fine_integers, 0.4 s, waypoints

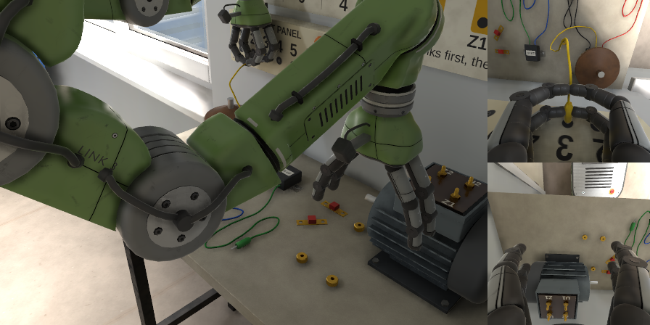R 374 -263 208, 0 0 -100, 0 100 0, 126, tips 18 -74 147, 18 74 147, -18 74 147, -18 -74 147. L 644 220 229, -3 -9 -100, 3 100 -9, 0, tips 19 6 130, 18 -5 130, -18 -11 129, -18 11 129. Base. Camera -78 -494 577, 59 62 -52, 71 -70 -3
37425,-26339,20766,-2,-31414,-3,12610,1842,-7384,14667,1842,7366,14673,-1842,7366,14673,-1842,-7365,14673,64395,21971,22874,-502,-31136,1337,0,1851,643,13004,1842,-477,13014,-1842,-1102,12854,-1842,1096,12864,0,0,0

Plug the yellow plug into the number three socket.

37493,-26336,20731,-3,-31406,-7,12610,1842,-7381,14669,1842,7362,14675,-1842,7362,14675,-1842,-7362,14675,65486,21947,23032,-534,-31159,1315,0,1851,-1057,11704,1842,2032,10986,-1842,1166,11276,-1842,-1190,11283,-12,0,1
